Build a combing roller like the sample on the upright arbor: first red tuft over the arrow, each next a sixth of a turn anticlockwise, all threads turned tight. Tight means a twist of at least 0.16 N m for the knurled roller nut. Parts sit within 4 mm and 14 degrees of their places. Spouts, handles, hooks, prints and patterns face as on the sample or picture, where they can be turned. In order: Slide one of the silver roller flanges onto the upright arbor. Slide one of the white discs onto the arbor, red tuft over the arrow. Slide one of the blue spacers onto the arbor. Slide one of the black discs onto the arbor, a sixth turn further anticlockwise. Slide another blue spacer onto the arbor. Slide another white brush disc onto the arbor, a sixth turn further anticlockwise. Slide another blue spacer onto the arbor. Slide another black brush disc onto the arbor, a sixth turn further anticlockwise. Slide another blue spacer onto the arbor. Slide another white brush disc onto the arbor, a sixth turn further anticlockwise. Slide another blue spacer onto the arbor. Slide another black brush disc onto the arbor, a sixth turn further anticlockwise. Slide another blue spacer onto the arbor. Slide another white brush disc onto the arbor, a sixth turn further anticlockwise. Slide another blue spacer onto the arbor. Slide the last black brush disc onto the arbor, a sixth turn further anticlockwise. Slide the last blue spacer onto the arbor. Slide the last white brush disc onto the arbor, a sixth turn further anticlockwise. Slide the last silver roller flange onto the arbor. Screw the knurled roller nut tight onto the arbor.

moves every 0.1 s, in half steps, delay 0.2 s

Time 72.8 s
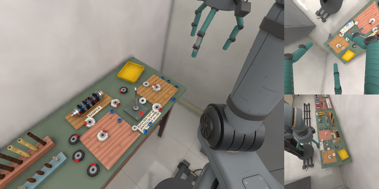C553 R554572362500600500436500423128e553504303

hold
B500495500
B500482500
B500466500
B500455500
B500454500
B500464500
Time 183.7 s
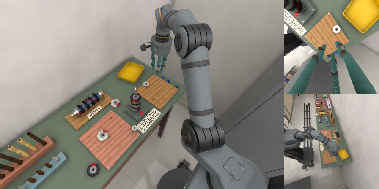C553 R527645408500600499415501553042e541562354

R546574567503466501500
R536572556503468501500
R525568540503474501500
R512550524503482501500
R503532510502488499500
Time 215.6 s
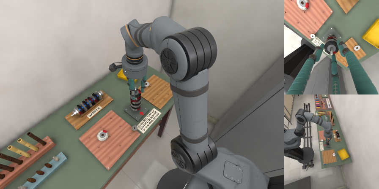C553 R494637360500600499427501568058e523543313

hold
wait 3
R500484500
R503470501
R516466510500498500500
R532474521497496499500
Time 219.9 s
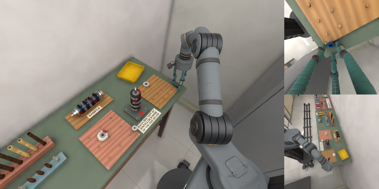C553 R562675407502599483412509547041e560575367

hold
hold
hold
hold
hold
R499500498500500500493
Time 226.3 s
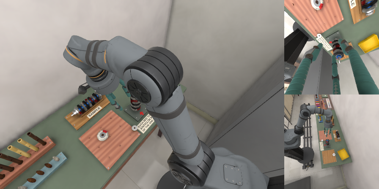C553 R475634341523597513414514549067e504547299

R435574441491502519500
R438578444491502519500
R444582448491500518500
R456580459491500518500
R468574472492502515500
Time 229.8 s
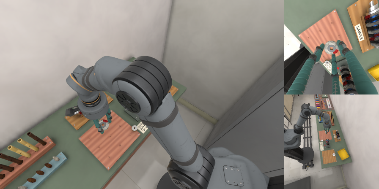C553 R460648327500600500411500545052e504547297

R556432552499492498500
R557436555497494499500
R560440559499494498500
R561444560500494500500
R564448562500492500500
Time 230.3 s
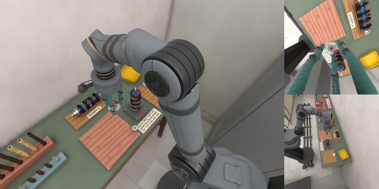C553 R474629341500600500408500539052e516542301

R566454563499492498500
R565464561499494498500
R557484553499496498500
R543502543500496500500
R524516524
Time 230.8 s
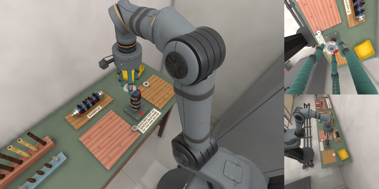C553 R491618357500600499406500533052e526541310

R509520508502498499500
R503514501
hold
R500500500
hold
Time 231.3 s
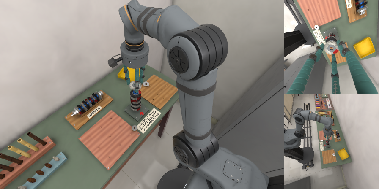C553 R494622360500600500405500532052e527541311

hold
R498502501499496498500
R500506500499494498500
R500508500499492498500
R500510500500492500500
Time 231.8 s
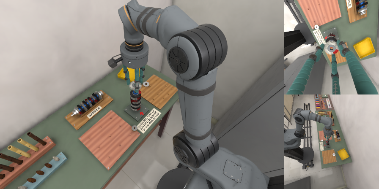C553 R494622360501600500405501530052e527541312

R500516500500496500500
R500524500
R500530500
R500530500
R500524500
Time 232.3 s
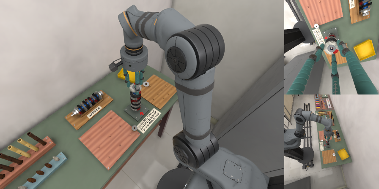C553 R494628360501600500403501526052e526542313

R500518500500500500513
R500512500
R500506500
R500502500
hold
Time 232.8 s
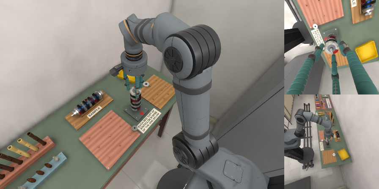C553 R494632360501600500403501526064e525542313

hold
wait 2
R500484500
R501466502
R505456517
R513458536
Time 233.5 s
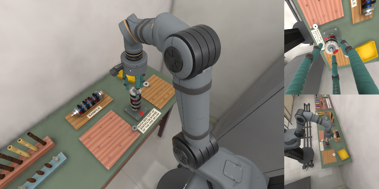C553 R494630360501600500403501526066e525542313

R520484563498498501500
R526516584
R531540593
R531550591
R530558587503500501500
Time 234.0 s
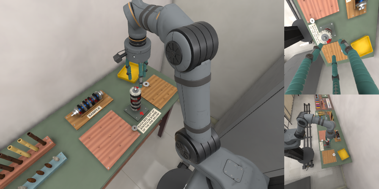C553 R499626375501600499403502525066e527547327

R526564584
R525572580503498501500
R523578574
R520584565
R517590553
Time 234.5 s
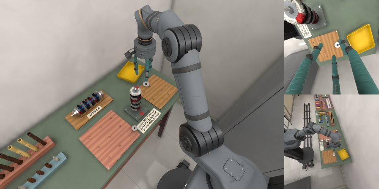C553 R506643397501600499403502525066e528561347

R510586537
R507576521503500503490
R501554510
R501534502
R498516501
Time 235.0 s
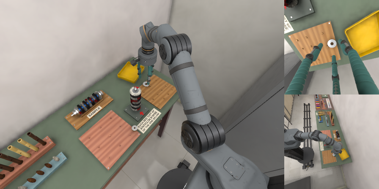C553 R510665408500600499403501524062e529572356

hold
R500500500
hold
hold
hold
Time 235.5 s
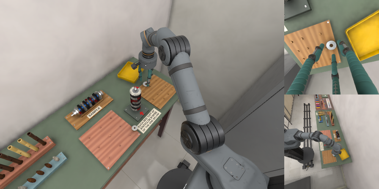C553 R510668408500600500403500524056e529573356

R500508500
R500516500
R499522498
R499524498500498500500
R500520500
R501514502500500500482
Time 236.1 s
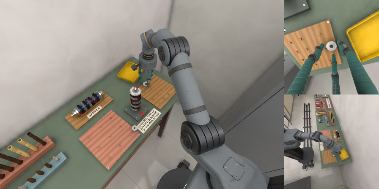C553 R509671408500600500403500524056e528574357

R500508500
R500504500
hold
hold
hold
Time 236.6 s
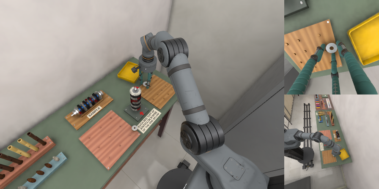C553 R509674408500600500403500524043e528576357

R500484500500498500493
R499464498500496500504
R496438489500488500500
R493416477500480500500
R487408460499474498500
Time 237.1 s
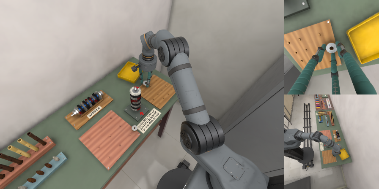C553 R509671408500600500403500523042e528574357

R483410447497472499500
R478416438497472499500
R476420432497474499500
R477424428497474499500e492452433
R477426426497472499500
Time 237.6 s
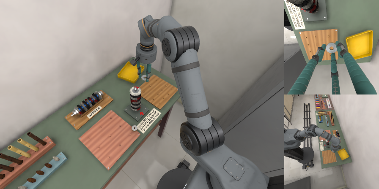C553 R506647397500600500400500500042e529558344

R474428424497472499500
R473430422497472499500
R475436420497474499500
R475444420497474499500
R477464428497478499500
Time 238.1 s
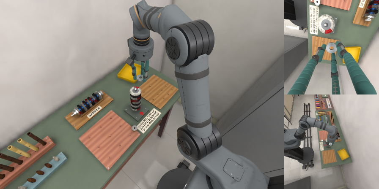C553 R499626375500600500404500472042e528544322

R479488441497482499500
R487508466497488499500
R496518487500492500500
R499516496
hold
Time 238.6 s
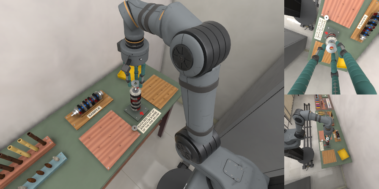C553 R494620361501600500410501457042e528541313

hold
hold
hold
R500508500499500498500
R500516500
R500526500499500498500
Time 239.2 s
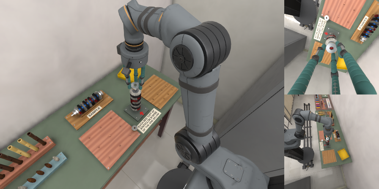C553 R494622360500600500410500456042e528540313

R501530502
R500526500
R500520500500500500512
R500512500
R500506500
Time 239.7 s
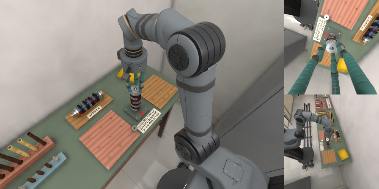C553 R494629360502600500410501456042e527541314

hold
hold
hold
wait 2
R500484500
R499468498500498500500
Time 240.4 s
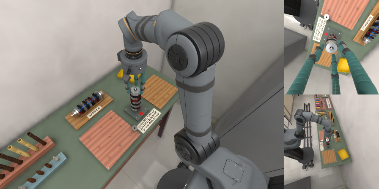C553 R494630360502600500410501456054e527541314

R500448494500490500500
R499440484500482500490
R498462459500476500500
R498496434500474500500
R496530422498470501500
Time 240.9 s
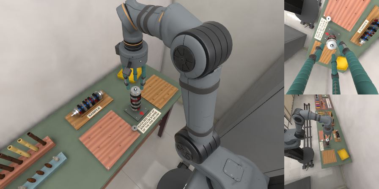C553 R494619356501600500416501446048e529539309

R496554422498466501500
R499572431500464500500
R498582440500464500500
R498590453498464501500
R499594465498466501500
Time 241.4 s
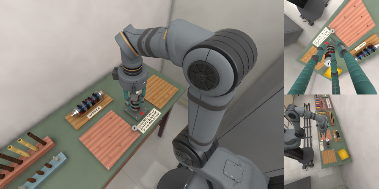C553 R494634337501600501437501422044e531537298

R499596475498466501500
R499596484500466500500
R500586492501470502500
R499570496501476502500
R500546500501482502500
